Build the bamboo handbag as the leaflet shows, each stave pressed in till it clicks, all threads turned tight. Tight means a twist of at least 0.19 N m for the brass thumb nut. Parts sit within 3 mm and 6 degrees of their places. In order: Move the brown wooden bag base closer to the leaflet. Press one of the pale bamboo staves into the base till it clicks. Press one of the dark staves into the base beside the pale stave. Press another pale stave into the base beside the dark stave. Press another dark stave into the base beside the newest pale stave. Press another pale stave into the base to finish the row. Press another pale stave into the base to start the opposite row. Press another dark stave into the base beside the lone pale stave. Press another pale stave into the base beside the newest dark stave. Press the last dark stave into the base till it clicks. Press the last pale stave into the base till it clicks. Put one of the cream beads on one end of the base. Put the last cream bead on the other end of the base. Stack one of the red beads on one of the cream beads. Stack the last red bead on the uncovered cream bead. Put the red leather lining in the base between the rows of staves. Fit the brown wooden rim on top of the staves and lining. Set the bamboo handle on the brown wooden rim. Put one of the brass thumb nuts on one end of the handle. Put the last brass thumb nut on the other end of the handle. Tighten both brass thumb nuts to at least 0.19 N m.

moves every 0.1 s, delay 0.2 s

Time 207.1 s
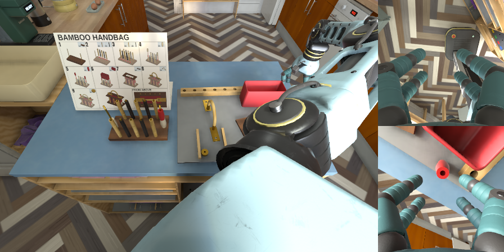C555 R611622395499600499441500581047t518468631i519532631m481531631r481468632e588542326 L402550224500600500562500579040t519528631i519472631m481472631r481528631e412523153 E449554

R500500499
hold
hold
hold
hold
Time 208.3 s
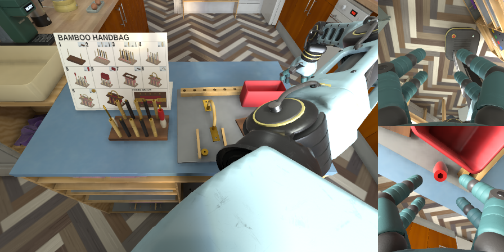C554 R610623395500600500443500582047t518468631i519532631m481531631r481468632e588542326 L402550224500600500562500579040t519528631i519472631m481472631r481528631e412523153 E449554

Rt500513500i500487500m500487500r500513500
Rt500504499i500495499m500495498r500506498
Rt500507497i500489496m500489496r500511496
Rt500503499i500496499m500496499r500504499
Rt500506499i500492498m500492498r500507498
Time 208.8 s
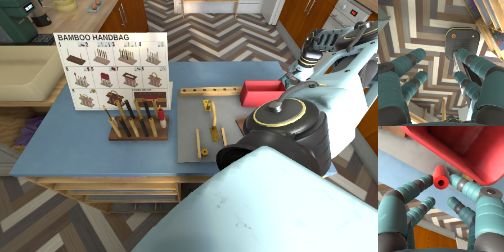C555 R610628395500600500443500582018t518483631i519518631m481517631r481484631e587544328 L402550224500600500562500579040t519528631i519472631m481472631r481528631e412523153 E449554

R500500499t500509498i500487496m500490497r500510497
Rt500510497i500485495m500489496r500511496
Rt500510496i500484494
R500497498
R500487499500498500500
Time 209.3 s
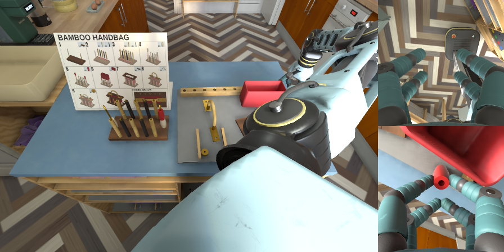C554 R610629395500600500443500582015t518485631i519516631m481507628r481494628e587544328 L402550224500600500562500579040t519528631i519472631m481472631r481528631e412523153 E449554

R501473499500494500500e506494494
R502451500500484500500e507486488
R499434500500474500500e507481486
R481431496500467500500e508474480
R459442491500464500500
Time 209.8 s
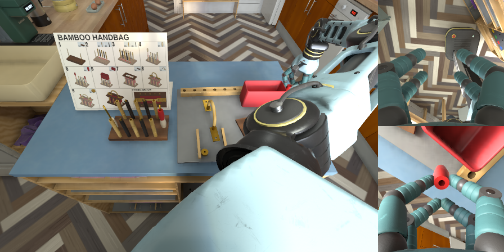C555 R610618395500600500434500575015t518485631i519516631m481506628r481494628e588542325 L402550224500600500562500579040t519528631i519472631m481472631r481528631e412523153 E449554

R437463486500467500500
R424482483499472500500
R417495481499475501500e503487487
R416500480499477501500e501494494
R415501480499477501500
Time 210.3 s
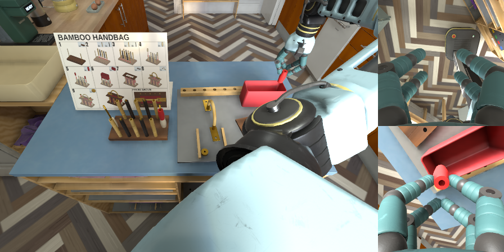C554 R589599391501600500407501536015t518485631i519516631m481506628r481494628e592530316 L402550224500600500562500579040t519528631i519472631m481472631r481528631e412523154 E449554

R416501480499477501500
R415500480499477502500
R415500480500476502500
R415499479500476502500e488516527
R416499479500475501500e483523534
